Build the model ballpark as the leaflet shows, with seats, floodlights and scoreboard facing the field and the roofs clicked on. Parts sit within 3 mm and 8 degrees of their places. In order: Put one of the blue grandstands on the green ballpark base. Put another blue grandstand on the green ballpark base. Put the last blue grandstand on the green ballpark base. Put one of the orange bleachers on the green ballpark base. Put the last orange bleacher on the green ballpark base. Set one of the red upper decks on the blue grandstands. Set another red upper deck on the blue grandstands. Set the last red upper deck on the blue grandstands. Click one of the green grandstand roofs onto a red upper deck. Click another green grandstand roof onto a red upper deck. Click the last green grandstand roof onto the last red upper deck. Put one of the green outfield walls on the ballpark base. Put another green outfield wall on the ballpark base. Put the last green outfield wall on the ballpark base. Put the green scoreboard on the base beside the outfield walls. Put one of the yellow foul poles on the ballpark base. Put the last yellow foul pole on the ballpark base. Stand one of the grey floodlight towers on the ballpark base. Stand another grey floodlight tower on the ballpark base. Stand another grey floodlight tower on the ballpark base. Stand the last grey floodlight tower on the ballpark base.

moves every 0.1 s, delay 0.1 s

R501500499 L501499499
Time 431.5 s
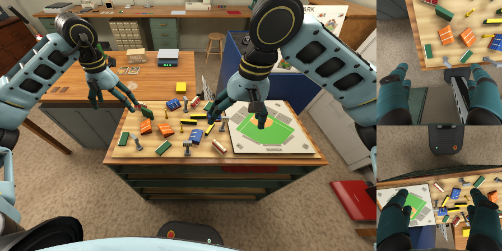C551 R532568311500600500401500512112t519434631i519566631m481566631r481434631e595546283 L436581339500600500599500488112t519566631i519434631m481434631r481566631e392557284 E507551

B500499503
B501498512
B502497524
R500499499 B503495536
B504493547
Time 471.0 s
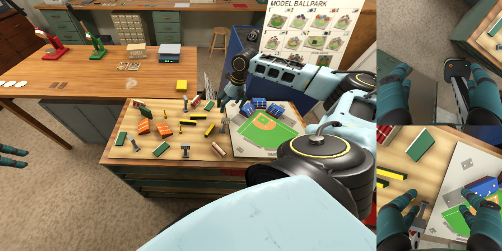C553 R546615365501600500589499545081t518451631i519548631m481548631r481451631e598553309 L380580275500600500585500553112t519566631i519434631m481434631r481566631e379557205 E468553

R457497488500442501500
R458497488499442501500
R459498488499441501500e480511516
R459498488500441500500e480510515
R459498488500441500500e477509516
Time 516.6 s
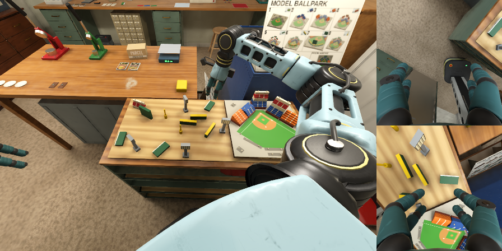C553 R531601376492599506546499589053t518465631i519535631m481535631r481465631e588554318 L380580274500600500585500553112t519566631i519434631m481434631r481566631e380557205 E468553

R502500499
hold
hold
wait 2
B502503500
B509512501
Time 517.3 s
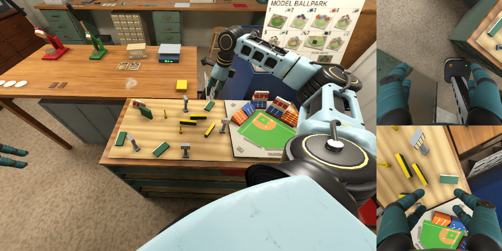C553 R531601377491599506546499589053t518465631i519535631m481535631r481465631e588554318 L380580274500600500585500553112t519566631i519434631m481434631r481566631e380557205 E468553

B517525503
B524536504
B529542504
R497498498 B531544505
B529542505
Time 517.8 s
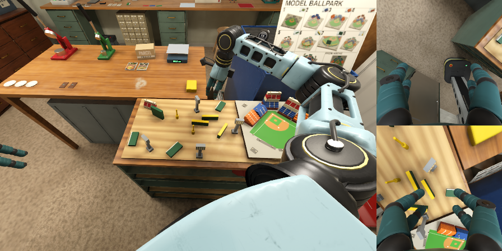C553 R530601377492599506546499589053t518465631i519535631m481535631r481465631e587554318 L379580274500600500585500553112t519566631i519434631m481434631r481566631e379557205 E468553

B525536503
B518526502
B509513502
hold
hold
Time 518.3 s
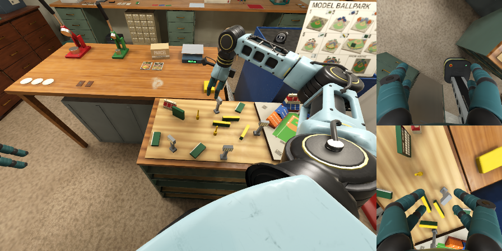C553 R532601376492600506546499589053t518465631i519535631m481535631r481465631e591554317 L381581274501600500585500553112t519566631i519434631m481434631r481566631e382557204 E468553

hold
hold
hold
hold
hold
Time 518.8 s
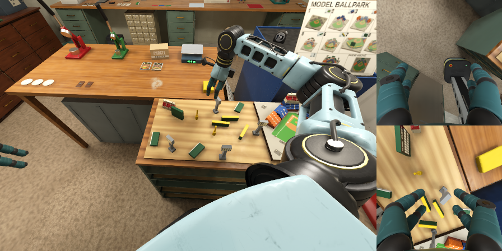C553 R531601376492599506546499589053t518465631i519535631m481535631r481465631e588554318 L380580275500600500585500553112t519566631i519434631m481434631r481566631e380557205 E468553

hold
hold
hold
hold
R488494500
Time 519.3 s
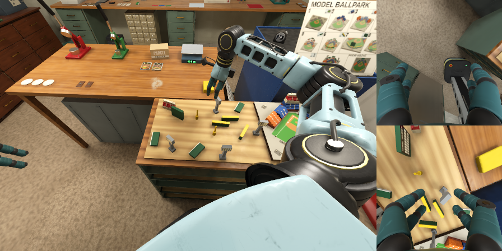C553 R531601376491599506546499589053t518465631i519535631m481535631r481465631e588554318 L380580274500600500585500553112t519566631i519434631m481434631r481566631e379557205 E468553

R475490502501500500500
R457489505502500499500
R443492508
R433494509503499499500
R428497509504499499500
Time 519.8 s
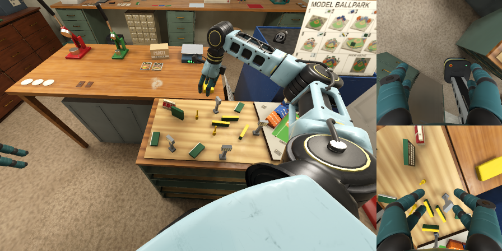C553 R517598379492599507546498589053t518465631i519535631m481535631r481465631e574556325 L380580275500600500585500553112t519566631i519434631m481434631r481566631e379557205 E468553

R425501509505499498500
R425506508505499498500
R428516508505499499500
R433527507505499499500
R447539506505499499500e446507497
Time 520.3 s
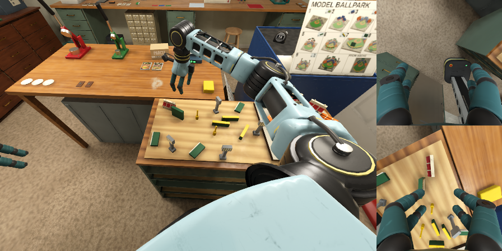C553 R487601383495599511545492589053t518465631i519535631m481535631r481465631e547558330 L380580274500600500585500553112t519566631i519434631m481434631r481566631e380557205 E468553

R461546504
R478545502504499500500
R489540501
R496526500
R499514499
